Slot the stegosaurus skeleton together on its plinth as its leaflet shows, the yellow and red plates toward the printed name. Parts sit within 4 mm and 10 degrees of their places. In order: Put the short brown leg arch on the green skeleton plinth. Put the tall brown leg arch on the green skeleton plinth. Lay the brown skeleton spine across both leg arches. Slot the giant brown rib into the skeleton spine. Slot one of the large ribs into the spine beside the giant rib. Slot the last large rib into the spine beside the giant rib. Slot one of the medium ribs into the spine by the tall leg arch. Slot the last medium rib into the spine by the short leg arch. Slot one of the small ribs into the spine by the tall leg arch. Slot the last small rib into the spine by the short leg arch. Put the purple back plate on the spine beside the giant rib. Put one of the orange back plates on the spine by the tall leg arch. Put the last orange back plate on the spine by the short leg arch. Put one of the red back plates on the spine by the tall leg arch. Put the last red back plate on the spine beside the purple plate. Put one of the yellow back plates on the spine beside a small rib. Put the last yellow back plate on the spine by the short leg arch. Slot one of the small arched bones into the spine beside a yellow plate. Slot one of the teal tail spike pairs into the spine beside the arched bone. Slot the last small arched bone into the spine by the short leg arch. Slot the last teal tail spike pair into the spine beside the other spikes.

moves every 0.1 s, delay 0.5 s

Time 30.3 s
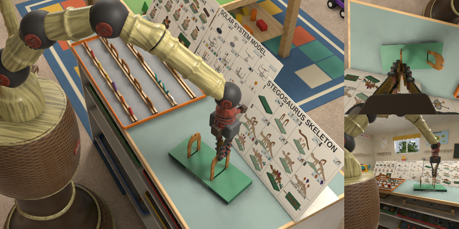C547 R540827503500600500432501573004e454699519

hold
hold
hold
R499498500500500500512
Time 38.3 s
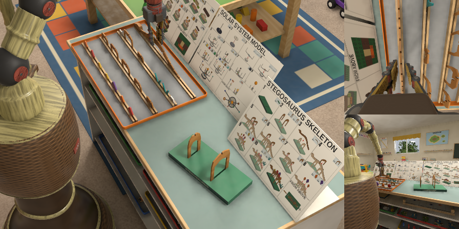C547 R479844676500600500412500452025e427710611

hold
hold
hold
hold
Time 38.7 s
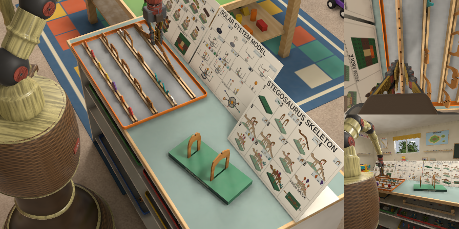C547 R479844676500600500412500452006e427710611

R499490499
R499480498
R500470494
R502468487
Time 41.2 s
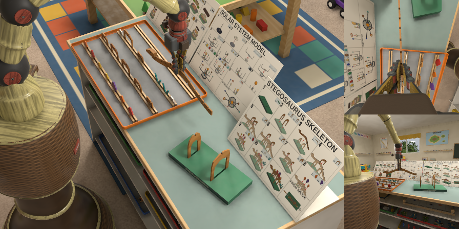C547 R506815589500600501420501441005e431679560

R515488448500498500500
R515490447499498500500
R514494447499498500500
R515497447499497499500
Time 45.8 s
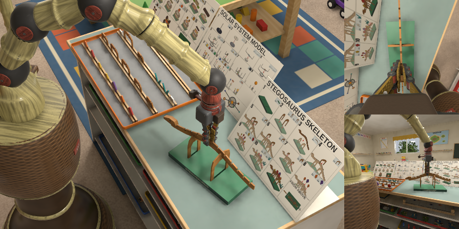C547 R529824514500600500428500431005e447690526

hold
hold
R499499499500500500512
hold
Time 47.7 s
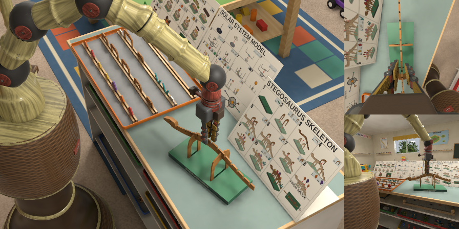C547 R529814515500600500428500430018e443685527

R475504551501489500540
R475504550501489500540
R476503549501490500540
R475504550501490501540
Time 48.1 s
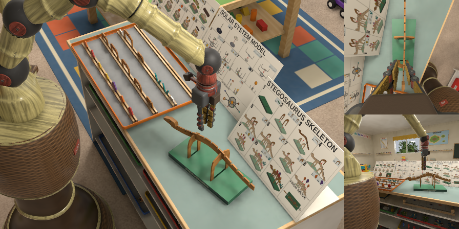C547 R523811529500600499436499423032e438680533

R476505551501490500539
R476504551501489500500
R475504550501489500500
R476504550501490501500
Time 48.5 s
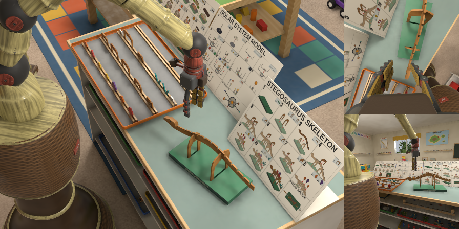C547 R512813551500600499448499414067e432677543

R476505550501490501500
R476504551501489500500
R476504551501489500500
R476504551501490500500
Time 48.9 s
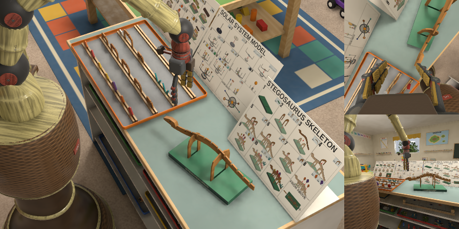C547 R504815570501600499461499408098e428676553

R476504550501490500500
R476504551502489500500
R476504551502489501500
R476505551501490501500
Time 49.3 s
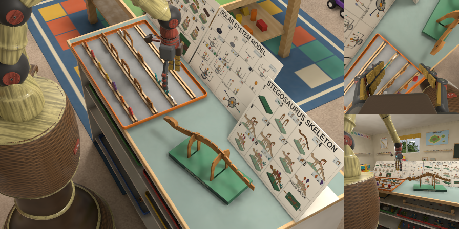C547 R494818592500600499475499403106e424676563

R476505551501490500500
R476504551501490500500
R475504550501489500500
R476504551501489500500
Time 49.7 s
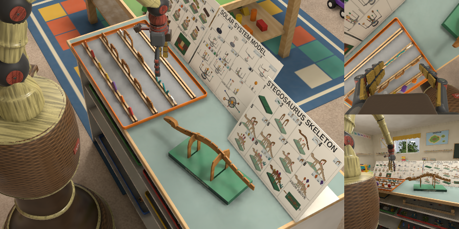C547 R482821616500600499493499400106e421678574

R476505551502490501500
R477504551502490501500
R476504550501489500500
R476504551501489500500
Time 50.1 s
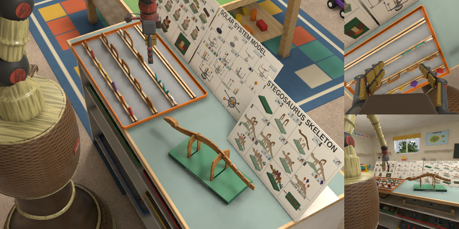C547 R474823635501600499506499400106e417682586

R476505551501490500500
R476505550501490500500
R477506547501490500500
R481510538502492501500
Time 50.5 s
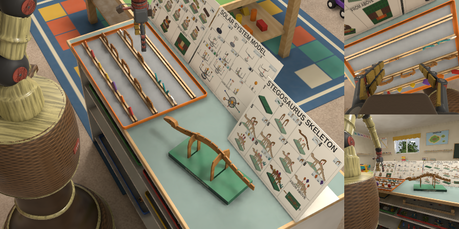C547 R462826659500600499523499403106e414687598

R487515526502494501500
R493518513501497500500
R497515505
R498511501
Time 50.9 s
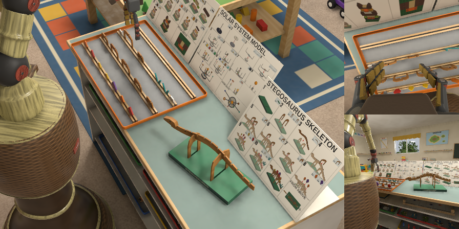C547 R452829681501600499538499407106e410695610

R499506499
R499502499
hold
hold
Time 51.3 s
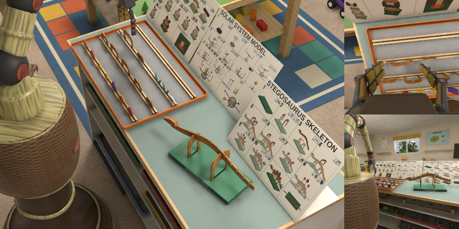C547 R449836689500600499543499410106e409702616

hold
hold
hold
R499501498
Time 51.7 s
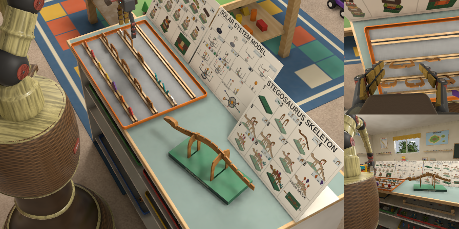C547 R449838689500600500543500410106e410703617

R500505498
R500512498
R499516499
R498516499
R498513499
R499509499
R499507499
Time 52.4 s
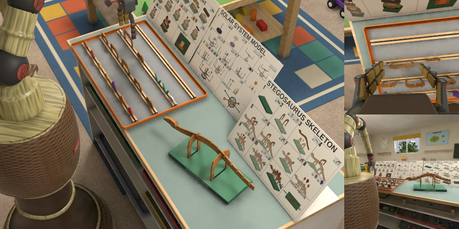C547 R449841689500600500543500410106e410705617

hold
Re503502505
hold
R499498499500500500474
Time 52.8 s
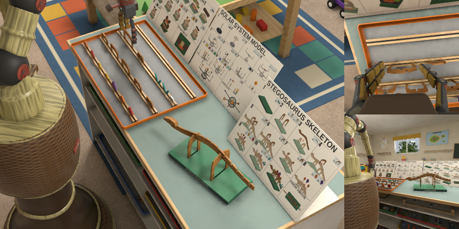C547 R449847689500600500543500410106e411709619

hold
R499498499
hold
hold
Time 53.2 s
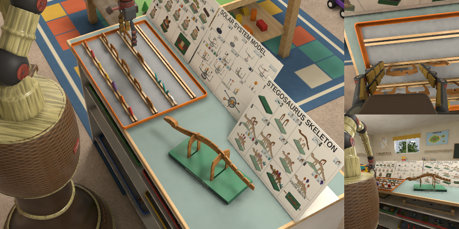C547 R449849689500600500543500410106e412709620

hold
hold
hold
hold
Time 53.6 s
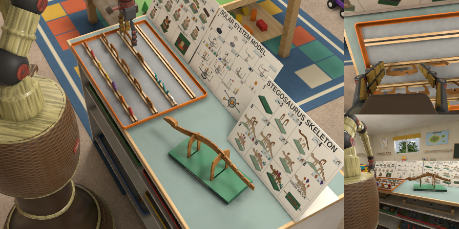C547 R449849689500600500543500410100e412709620

hold
hold
hold
R499490499
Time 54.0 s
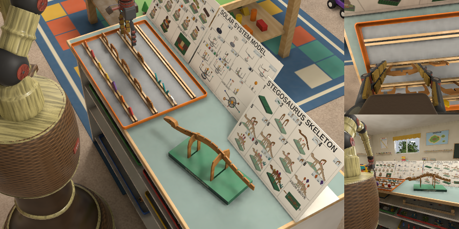C547 R449849689500600500543500410091e412709620

R499480498
R501470495501498500500
R504467488500496500500
R510471476500493500500
R515478464499490500500
R520484455499487500500
R522487451499486500500
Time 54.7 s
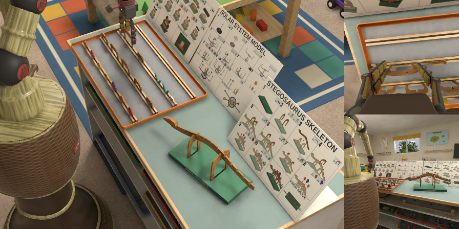C547 R449844688500600500543500410090e411704617

R522489449499486500500
R521489449499485500500
R521489450499485500500
R521490449499485500500
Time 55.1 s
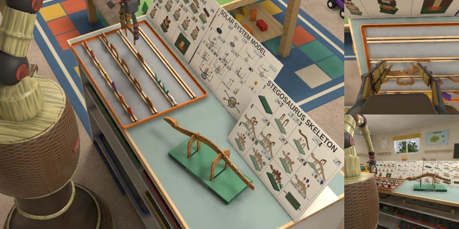C547 R454834677500600501554501416090e413694607

R522490449499485500500
R522490449499485499500
R522490449499486499500
R522490449499486500500
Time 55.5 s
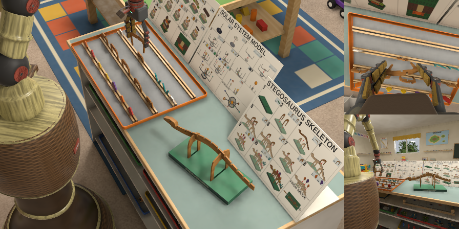C547 R465829653500600501573501431090e417687595

R522490449499485500500
R523490449499485500500
R523490449499485499500
R522490449499485499500
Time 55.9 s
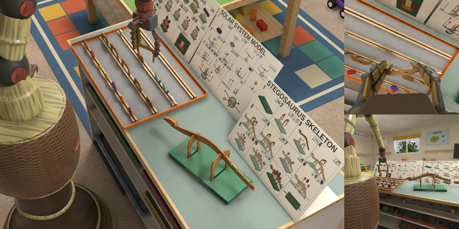C547 R475826632500600501586500449090e420682583

R522490449499485499500
R523489449499485500500
R523490449499486500500
R522490450499486499500
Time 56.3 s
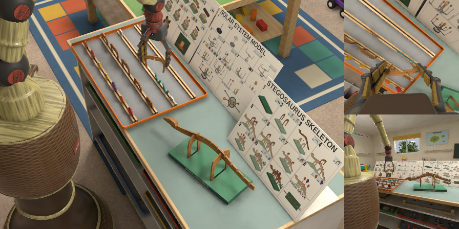C547 R484822614499600501594501466090e423678572

R522490449499485499500
R522490449499485499500
R523490449499485500500
R523490449499485500500
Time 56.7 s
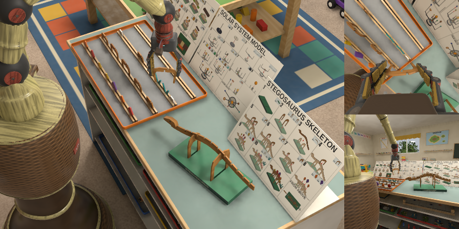C547 R495818590499600501600501490090e426676561

R523490449499485499500
R522490449499486499500
R522490449499486499500
R522491449499485500500
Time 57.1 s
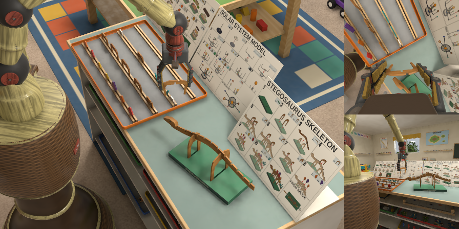C547 R503815571500600501600500509090e429676551

R523492449499485500500
R523493449499485499500
R522500449500486499500
R520508451500486499500
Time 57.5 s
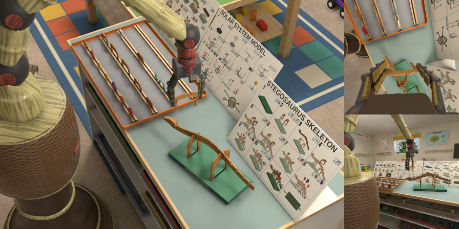C547 R513812550500600500595500531090e433677541

R517516459499488499500
R513520470499491499500
R507519484
R502515493499498499500
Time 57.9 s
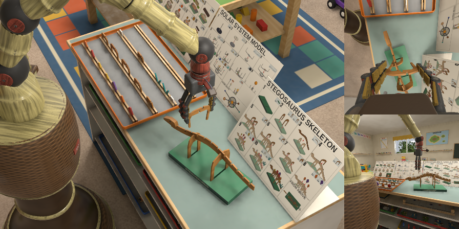C547 R524810526500600500585500553090e439681532

R499510498
R499506499
hold
hold
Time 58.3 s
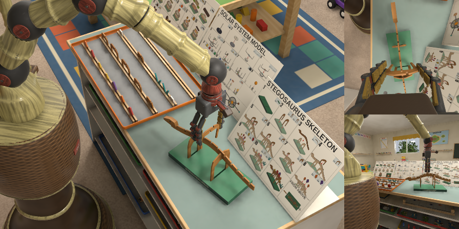C547 R531816513500600500577500564090e445688525

hold
hold
hold
hold
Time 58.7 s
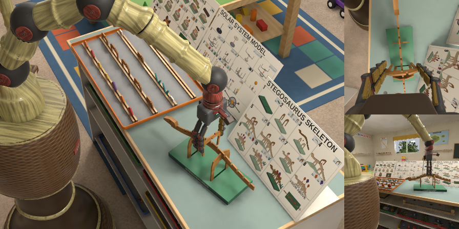C547 R531821513501600499576500565090e447690525

hold
R499501500501500500500
R499503500502500500500
R499505499
R499505499
R499506500
R499505500
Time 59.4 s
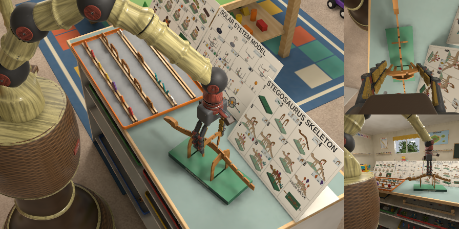C547 R531821513501600499576500565090e447690525

R499504499
R499502499
R498501499
hold
